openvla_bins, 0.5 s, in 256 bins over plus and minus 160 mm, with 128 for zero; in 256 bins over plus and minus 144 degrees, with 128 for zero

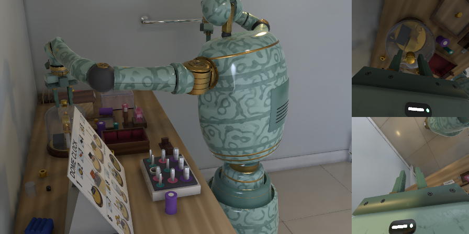R 167 -368 1922, -1 91 40, -14 40 -91, 26. L -432 -55 1436, -1 91 41, 86 -20 47, 40. Base. Camera 1493, 1 -91 -42

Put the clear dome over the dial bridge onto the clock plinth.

128 128 128 128 128 128 60 129 119 124 128 128 128 102 128 128 128
